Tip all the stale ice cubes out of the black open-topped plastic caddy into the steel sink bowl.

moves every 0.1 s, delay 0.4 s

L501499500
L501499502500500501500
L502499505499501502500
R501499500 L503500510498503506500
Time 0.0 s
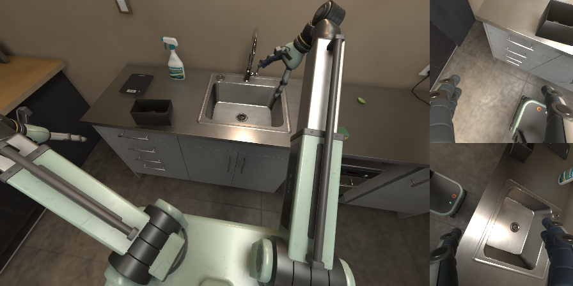C555 R554601398460590516471470591126t500425646i512574647m488574647e574557366 L364621332487590542597503523126t500575645i512426647m488426647e391576296

L505500517497505509500
L508501524495507514500
L510501531494509517500
L512502535493511520500
L513503537492512521500
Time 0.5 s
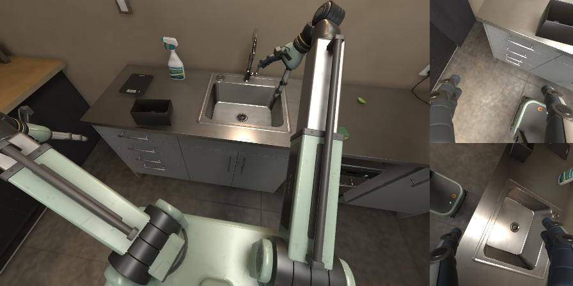C555 R554602398460590516471470591126t500425646i512574647m488574647e574557366 L364621333486590541597505522126t500575645i512426647m488426647e392576297

L514503537491512521500
L515503537491512521500
L516502537490512520500
L517503537490513520500
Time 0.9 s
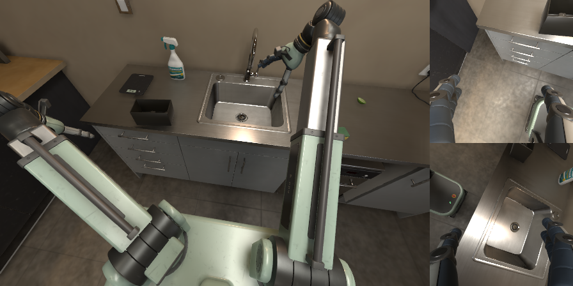C555 R554601398460590516471470591126t500425646i512574647m488574647e574557366 L366622342475589537597522513126t500575645i512426647m488426647e400578305

L519503538489514519500
L521503538489514519500
L523504538488515518500
L524505538487515516500
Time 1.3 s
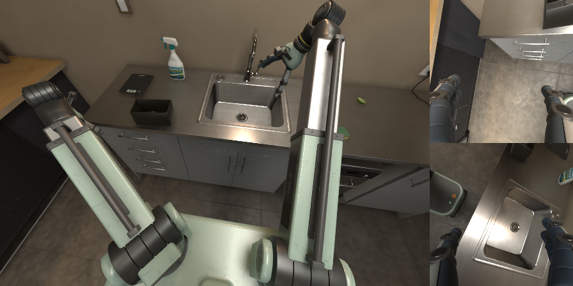C555 R554601398460590516471470591126t500425646i512574647m488574647e574557366 L370623354459585533590544497126t500575645i512426647m488426647e410581316

L526506538486515515500
L527508538485515514500
L529509538484515513500
L530511537483515512500
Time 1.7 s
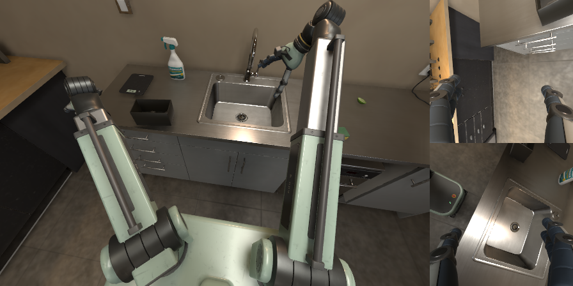C555 R554601398460590516471470591126t500425646i512574647m488574647e574557366 L376624365447579529577560477126t500575645i512426647m488426647e421584327

L531512536482514510500
L531513535481514509500
L532514535480514508500
L533515534479514508500
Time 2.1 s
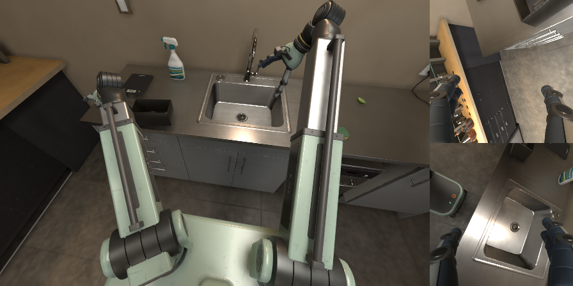C555 R554601398460590516471470591126t500425646i512574647m488574647e574557366 L384627378439575526561566456126t500575645i512426647m488426647e430588339

L534516534479514507500
L535516533479513507500
L536516532479513506500
L537516532479513506500
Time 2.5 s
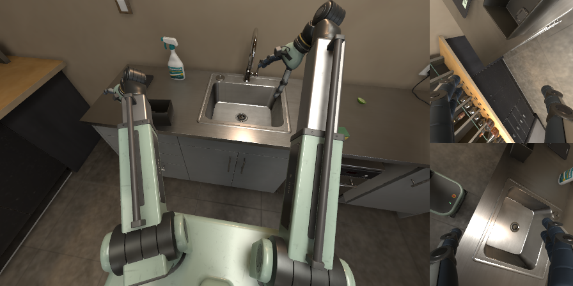C555 R554601398460590516471470591126t500425646i512574647m488574647e574557366 L393631389435573521545560434126t500575645i512426647m488426647e439592353

L537516531479513505500
L538516531479514505500
L538516531479514505500
L539516530479513505500
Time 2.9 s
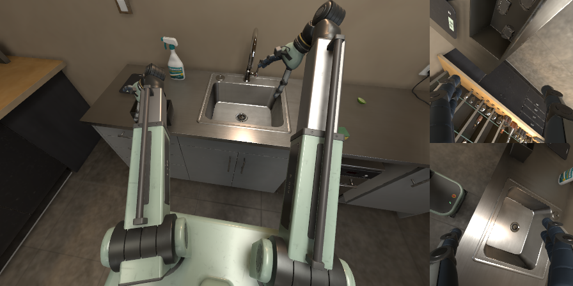C555 R554601398460590516471470591126t500425646i512574647m488574647e574557366 L404636400431571514530545416126t500575645i512426647m488426647e449596367

L536515528480512505500
L532514524482511504500
L525510519486509503500
L518507513490506503500
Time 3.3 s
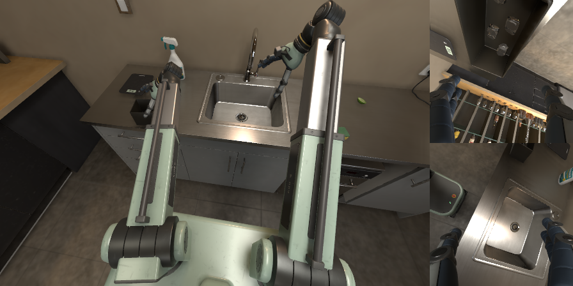C555 R554601398460590516471470591126t500425646i512574647m488574647e574557366 L416641410429570508514525404126t500575645i512426647m488426647e460601380

L511504508
hold
L502500501499501500500
hold
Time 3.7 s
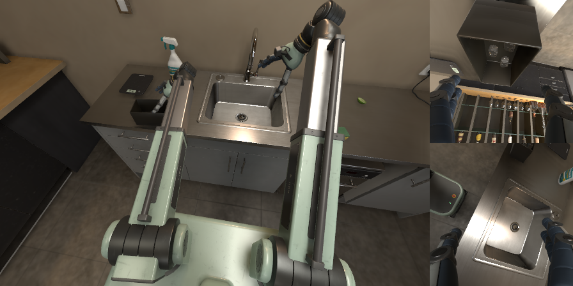C555 R554601398460590516471470591126t500425646i512574647m488574647e574557365 L426646418426567502501505400126t500575645i512426647m488426647e470606391

hold
hold
hold
hold
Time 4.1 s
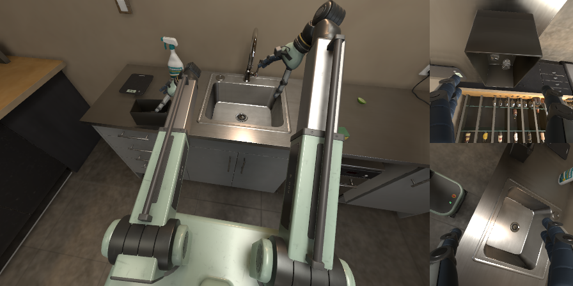C555 R554601398460590516471470591126t500425646i512574647m488574647e574557365 L429647420425566501498500400126t500575645i512426647m488426647e473608394

hold
L500498499
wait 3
L497502500
L493507500
L485516500
L480524500
L477528500
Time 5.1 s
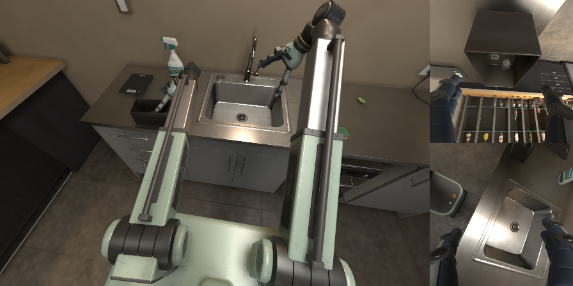C555 R554601398460590516471470591126t500425646i512574647m488574647e574557366 L429647420425566501498500400126t500575645i512426647m488426647e473608394

L479528500
L484523500
L488517500
L493509500
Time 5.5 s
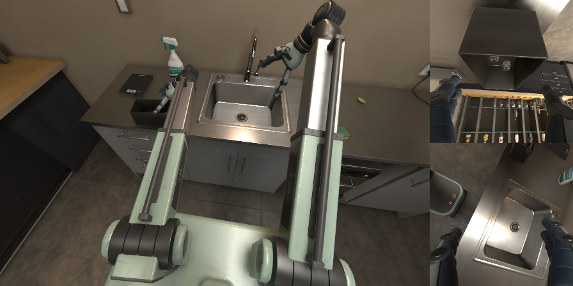C555 R554601398460590516471470591126t500425646i512574647m488574647e574557366 L425651420425566501498500400126t500575645i512426647m488426647e470611394

hold
hold
Lt500495500i500505500m500505500
hold
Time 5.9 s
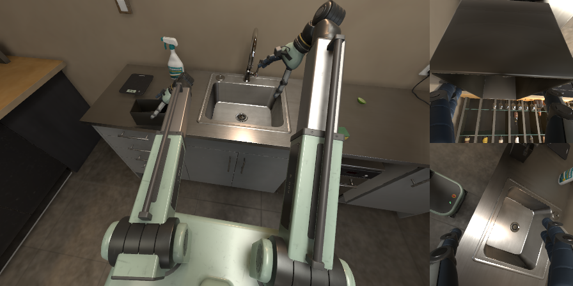C555 R554601398460590516471470591126t500425646i512574647m488574647e574557366 L420659420425566501498500400126t500575645i512426647m488426647e465618394

Lt500495500i500505500m500505500
Lt500496500i500504500m500504500
Lt500496500i500505500m500505500
Li500504500m500504500
Lt500497500i500504500m500504500
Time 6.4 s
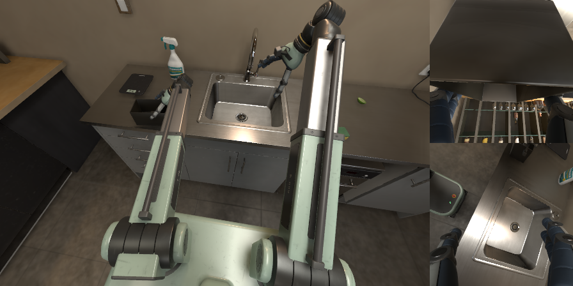C555 R554601398460590516471470591126t500425646i512574647m488574647e574557366 L419660420425566501498500400124t500571646i512430647m488430647e464619394

Li500504500m500504500
Lt500497500i500504500m500504500
Lt500497500i500499500m500504500
Lt500496501i500503501
Lt500484503i500513502m500512502
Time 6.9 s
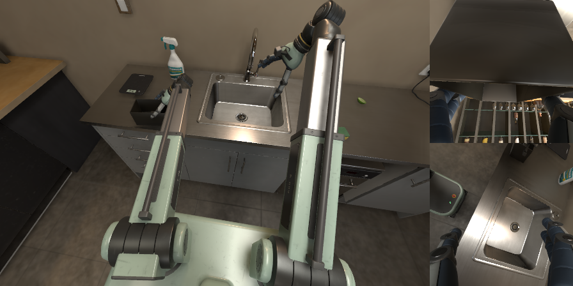C555 R554601398460590516471470591126t500425646i512574647m488574647e574557366 L419660420425566501498500400111t500565646i512437647m488437647e464619394

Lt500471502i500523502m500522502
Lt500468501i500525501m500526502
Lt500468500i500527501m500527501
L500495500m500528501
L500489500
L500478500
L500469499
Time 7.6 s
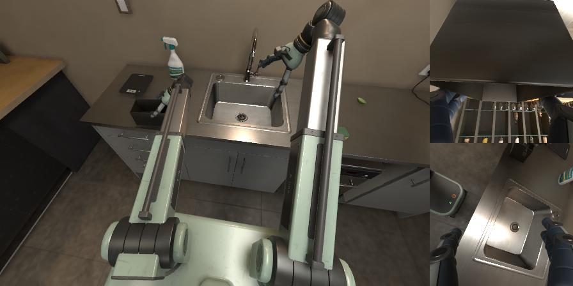C555 R554601398460590516471470591126t500425646i512574647m488574647e574557366 L419660420425566501498500400104t500561646i512440647m488440647e464619394

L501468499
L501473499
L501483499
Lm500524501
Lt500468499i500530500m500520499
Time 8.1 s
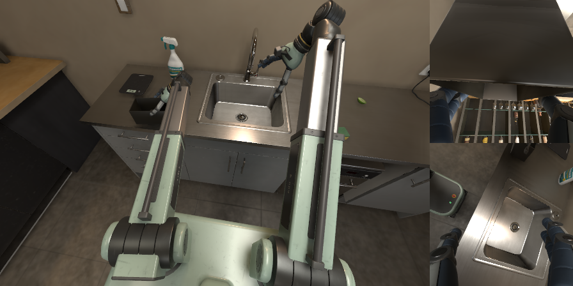C555 R554601398460590516471470591126t500425646i512574647m488574647e574557365 L419656420425566501498500400104t500561646i512440647m488440647e464615394

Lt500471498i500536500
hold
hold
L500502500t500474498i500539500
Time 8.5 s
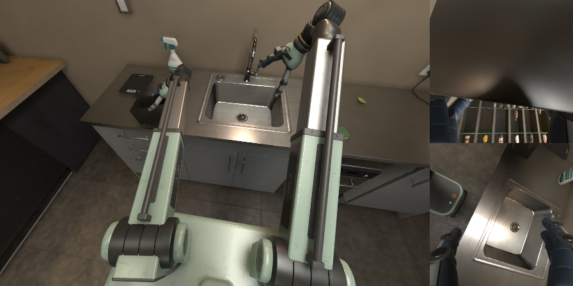C555 R554601398460590516471470591126t500425646i512574647m488574647e574557365 L419649420425567501498500400091t500557647i512436646m488461648e464609394

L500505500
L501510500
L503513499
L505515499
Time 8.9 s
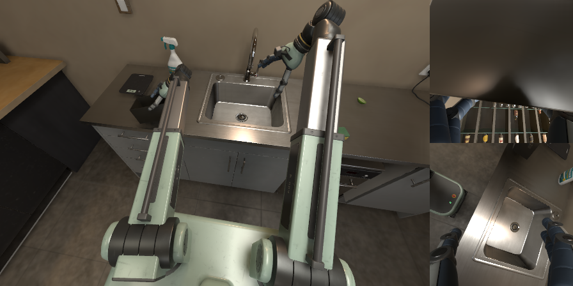C555 R554601398460590516471470591126t500425646i512574647m488574647e574557365 L419649420425566501498500400087t500555647i512434645m488468647e464609394

L507516499
L508516499
L509516499
L509513499t500475499i500541501
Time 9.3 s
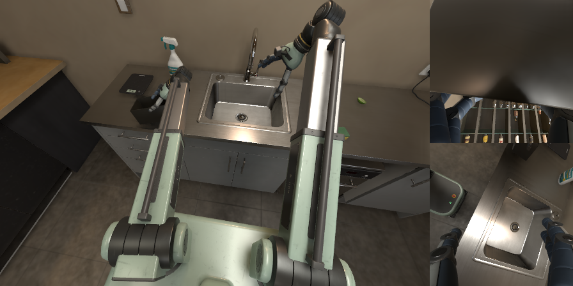C555 R554601398460590516471470591126t500425646i512574647m488574647e574557365 L419652420425566501498500400087t500555646i512434645m488468647e464612394

L507511500t500482501i500531502
L506509500t500494501i500510502
Lt500501500i500499500m500499500
Lt500502500i500497500m500496500
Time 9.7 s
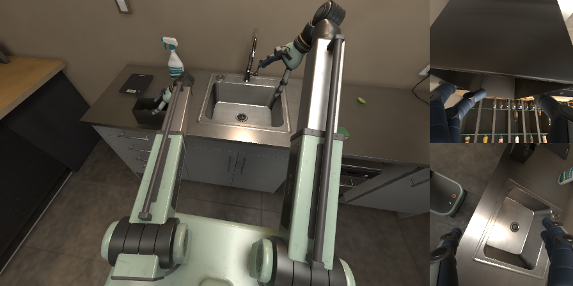C555 R554601398460590516471470591126t500425646i512574647m488574647e574557365 L421658420425566502498500400086t500555646i512434645m488468647e466617394

Lt500504500i500495500m500494500
L500501500t500515499i500492501m500472500
Lt500520498i500493501m500464500
Lt500515499i500497502m500465499
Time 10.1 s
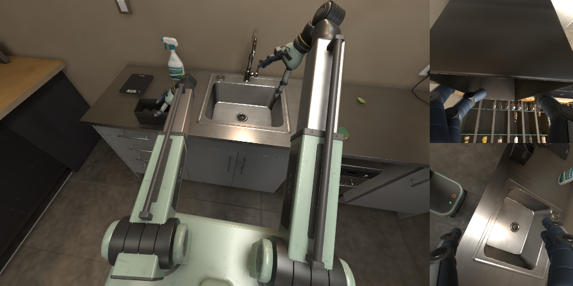C555 R554601398460590516471470591126t500425646i512574647m488574647e574557366 L423660420425566502498501400089t500557646i512433645m488468647e468619394

Lt500506499i500504504m500471495
Lt500499501i500509506m500474492
Lt500498501i500511506m500479492
Li500514506m500483492
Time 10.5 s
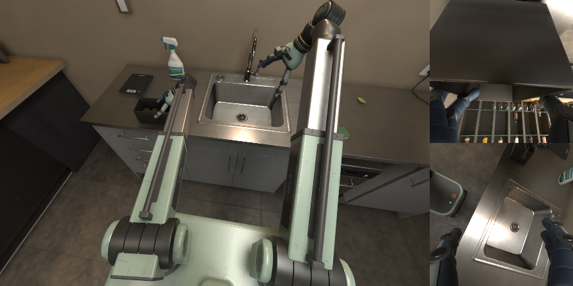C555 R554601398460590516471470591126t500425646i512574647m488574647e574557366 L423660420425566502498500400119t500571645i512420643m488451649e468619394

Li500517508
Lt500499500i500519508m500486491
Li500521508
Li500522508m500484490
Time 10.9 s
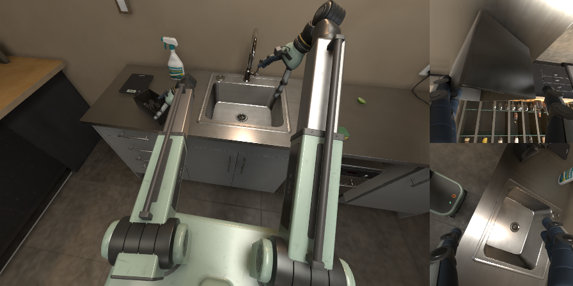C555 R554601398460590516471470591126t500425646i512574647m488574647e574557366 L423660420425566502498500400126t500576645i512414642m488425647e468619394

Li500524508m500484489
Li500525508m500483487
L500500500500500500500i500526508m500482486
L501501500501499499500i500527508m500481485
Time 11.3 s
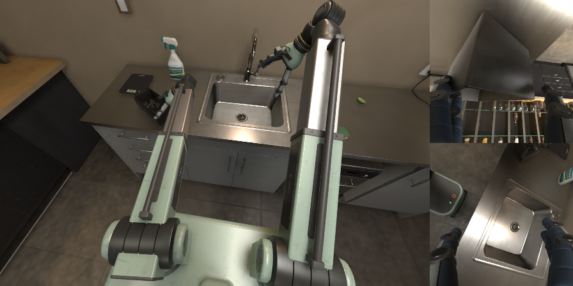C555 R554601398460590516471470591126t500425646i512574647m488574647e574557366 L423660420425566502498500400126t500575646i512417643m488425648e468619394

L502501500502497497500i500530509m500482487
L503502500504495495500i500532510m500481488
L504502501507493493500i500534510m500481490
L505503501509491491500i500534509m500479491
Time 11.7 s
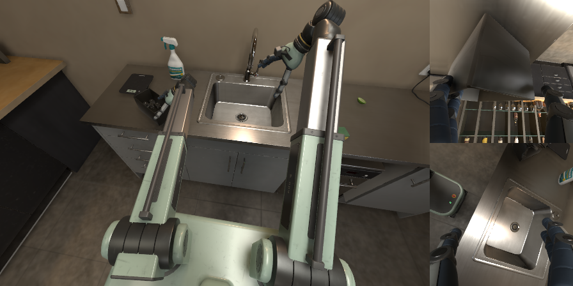C555 R554601398460590516471470591126t500425646i512574647m488574647e574557366 L423661420425566502498501400126t500575646i512418643m488429648e468619394

L506503502510490490500i500533508m500479492
L506502502510490489500i500529507
L506498503509491491500i500520504m500485494
L505493502507493493500i500495500m500504504
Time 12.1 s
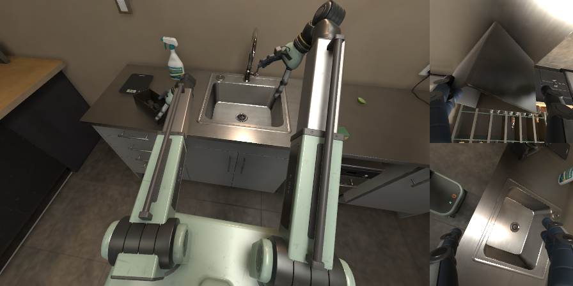C555 R554601398460590516471470591126t500425646i512574647m488574647e574557366 L424662420429570502502506400126t500575646i512421644m488429644e467618394

L503486501505496495500i500479496m500514509
L502480500i500476494m500515509
L501477500i500483495m500511506
L500479500
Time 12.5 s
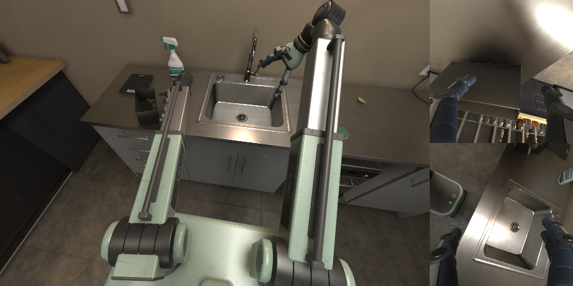C555 R554601398460590516471470591126t500425646i512574647m488574647e574557366 L426663421436576503513514402126t500575646i512450652m488411637e465615394

L500484500
Lm500501500
hold
hold
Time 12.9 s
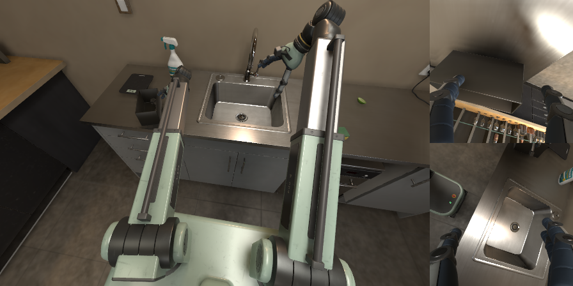C555 R554601398460590516471470591126t500425646i512574647m488574647e574557366 L427658421440580504518519404126t500575646i512430648m488424646e464610394

hold
L502495498502499500500
L504490497504498500500
L508483494507497499500
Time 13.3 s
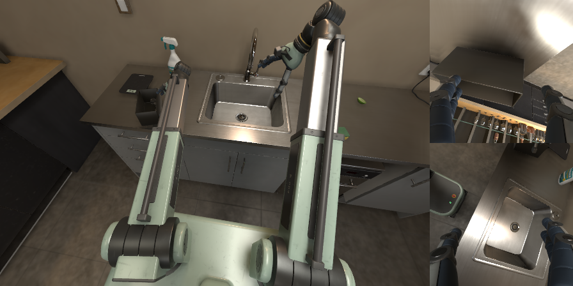C555 R554601398460590516471470591126t500425646i512574647m488574647e574557366 L427654421440580504518519404126t500575645i512427647m488426647e464607394

L510477491511495498500
L511474490515494498500
L509472490519492497500
L506476492521491497500
L502480495523491496500
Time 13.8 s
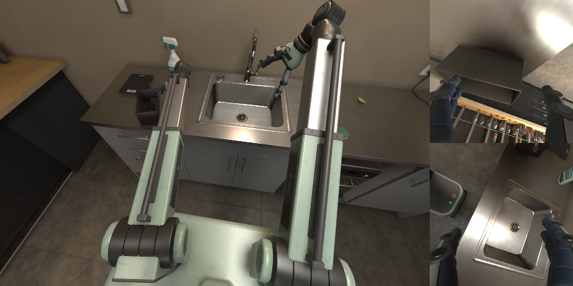C555 R554601398460590516471470591126t500425646i512574647m488574647e574557365 L428652421440580506520522405126t500575645i512427647m488426647e465605392

L498486498523491495500
L494490501523491494500
L491494502523491492500
L489496504522491491500
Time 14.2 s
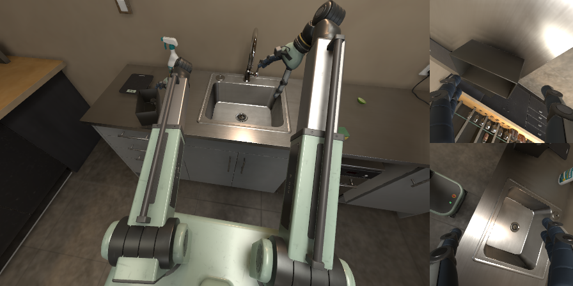C555 R554601398460590516471470591126t500425646i512574647m488574647e574557366 L431644418441579516528539412126t500575645i512426647m488426647e466598383

L488498504521491490500
L488500504521491489500
L487501503520491488500
L488502502519491486500
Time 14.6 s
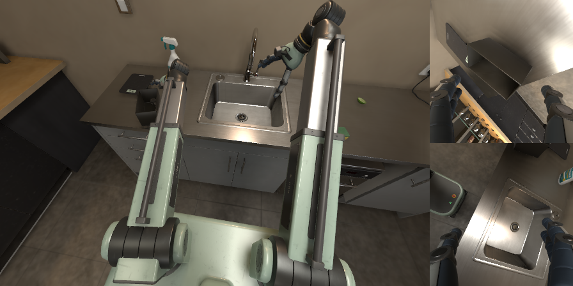C555 R554601398460590516471470591126t500425646i512574647m488574647e574557366 L430640418443577530539557428126t500575645i512426647m488426647e464597375

L487502501518491485500
L488502501517490484500
L487503500516490483500
L487503500515490482500
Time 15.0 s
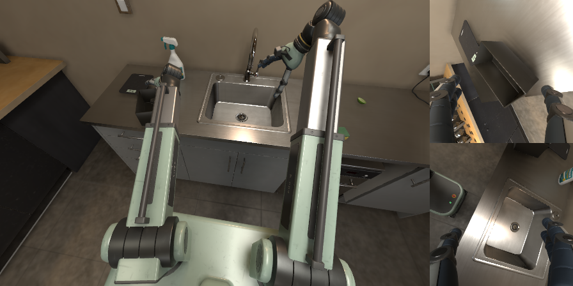C555 R554601398460590516471470591126t500425646i512574647m488574647e574557366 L427640420449575542553566447126t500575645i512426647m488426647e459598369

L486504499514490482500
L486505498514490481500
L486506498513490481500
L485506498513491480500
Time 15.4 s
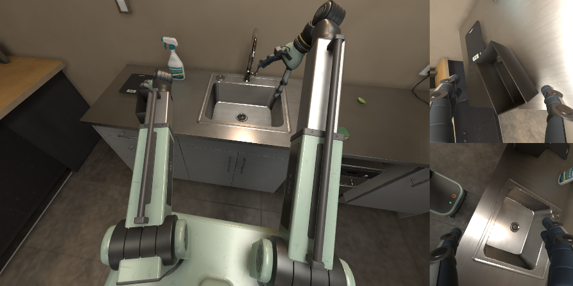C555 R554601398460590516471470591126t500425646i512574647m488574647e574557366 L423641421456574552569564466126t500575645i512426647m488426647e452599365

L485506498512491480500
L484505497512491480500
L484505497511490480500
L484506497511490480500
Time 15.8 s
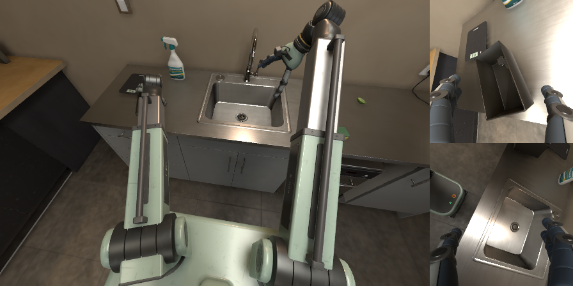C555 R554601398460590516471470591126t500425646i512574647m488574647e574557366 L419643421465573559584553484126t500575645i512426647m488426647e444601360

L483506497511490480500
L484506497511491480500
L485505497510492482500
L487504497509493485500
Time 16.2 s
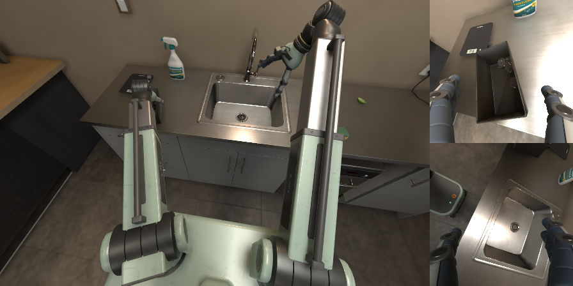C555 R554601398460590516471470591126t500425646i512574647m488574647e574557366 L415645420474572565593537497126t500575645i512426647m488426647e436604356

L491503497507494489500
L494502498504496492500
L497500499
L499499500501499498500
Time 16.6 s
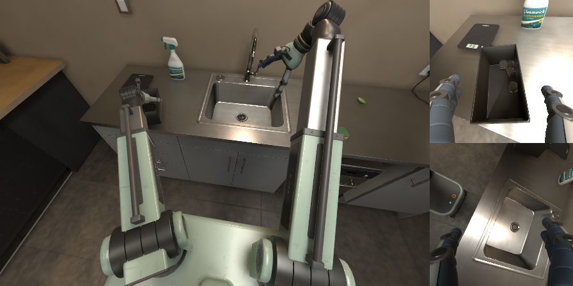C555 R554601398460590516471470591126t500425646i512574647m488574647e574557366 L409647419483568571599512512126t500575645i512426647m488426647e428607352

L500499500
hold
hold
L500503503
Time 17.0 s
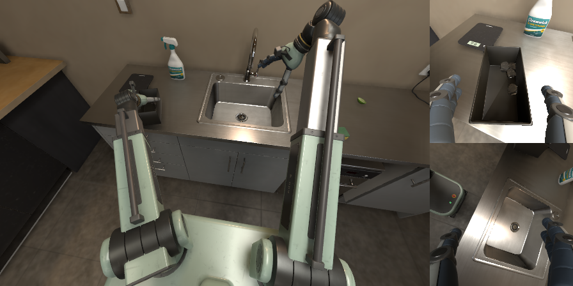C555 R554601398460590516471470591126t500425646i512574647m488574647e574557366 L406648419486565575598501518126t500575645i512426647m488426647e424609350

L500508507
L499517513
L499525518
L498529520
L498529519
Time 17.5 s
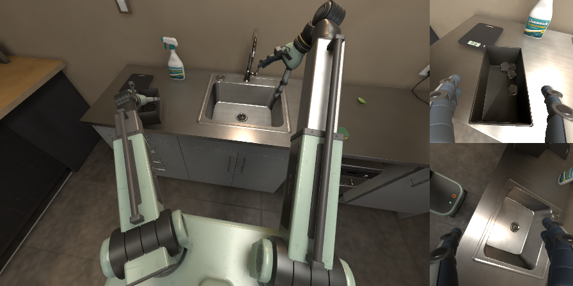C555 R554601398460590516471470591126t500425646i512574647m488574647e574557366 L406648419486565575598500518126t500575645i512426647m488426647e424609350

L499524515
L499518510
hold
L500504502
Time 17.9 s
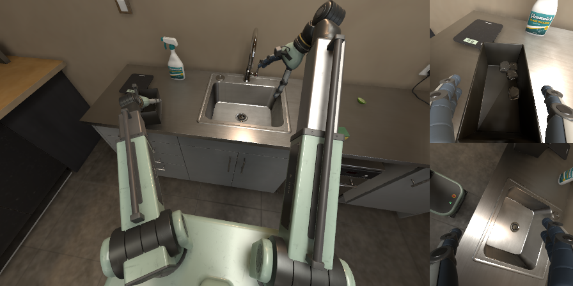C555 R554601398460590516471470591126t500425646i512574647m488574647e574557366 L406656425486565575598500518126t500575645i512426647m488426647e424615355

hold
Lt500495500i500505500
hold
Lt500495500
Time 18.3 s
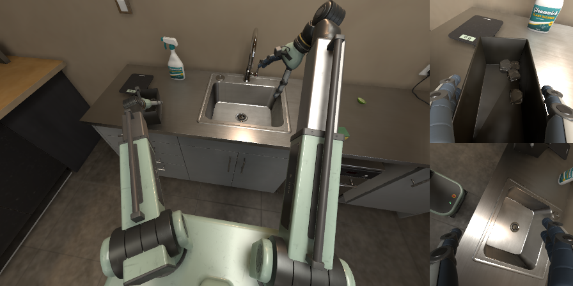C555 R554601398460590516471470591126t500425646i512574647m488574647e574557366 L405662428486565575598500518126t500575645i512426647m488425646e423620359

Lt500496500i500503500
Lt500496500i500504500
hold
Lt500498500i500503500
Lt500498500i500503500
hold
Lt500503500i500503499
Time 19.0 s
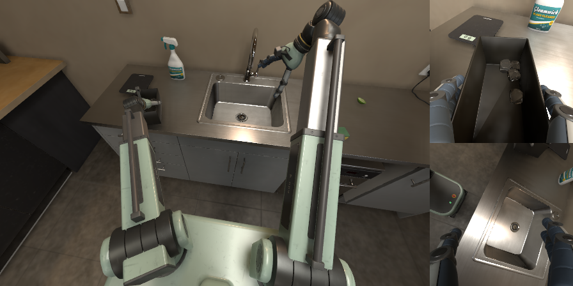C555 R554601398460590516471470591126t500425646i512574647m488574647e574557366 L405662428486565575598501518122t500568646i512433647m488425646e423620359

Li500503499
Lt500502500i500499500m500502501
Lt500488503i500507502m500511504
Lt500475503i500517503m500521506
Lt500466501i500525501m500528506
L500496500t500469501i500525501m500524505
L500489500i500526501m500519504
L500478500m500516504
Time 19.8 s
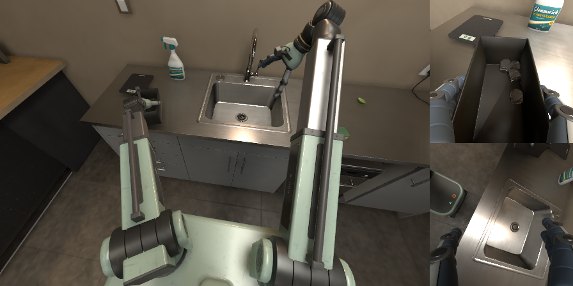C555 R554601398460590516471470591126t500425646i512574647m488574647e574557366 L405662428486565575598501518113t500564647i512440647m488428647e423620359

L500469500m500515504
L501468500
L501474499
L501482499
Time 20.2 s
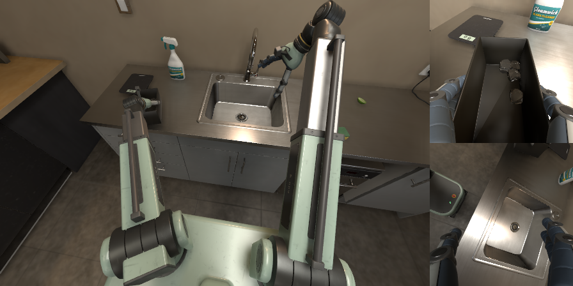C555 R554601398460590516471470591126t500425646i512574647m488574647e574557365 L405661428486565575598500518107t500562647i512440647m488435648e423620359

L500490499
hold
hold
hold
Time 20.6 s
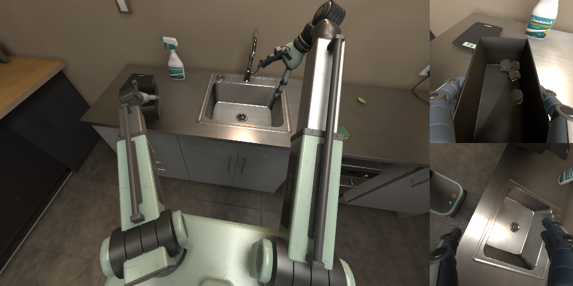C555 R554601398460590516471470591126t500425646i512574647m488574647e574557365 L406652428486565575598500518107t500562646i512440647m488435648e423613359

L506497500500500499500
L513496501500500498500
L526494504498501495500
L538491506497501493500
L552489508495501490500
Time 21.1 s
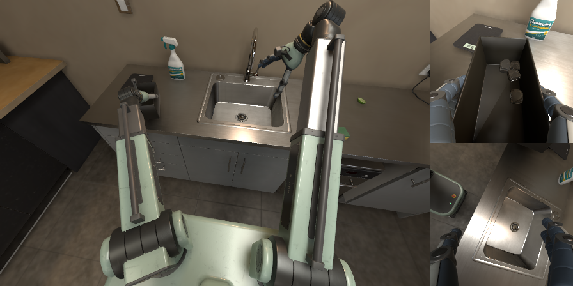C555 R554601398460590516471470591126t500425646i512574647m488574647e574557365 L405651428486565575598500518107t500562646i512440647m488435648e423611359

L563487509495501488500
L570486509494501487500
L573485509494501487500
L574485508493500487500
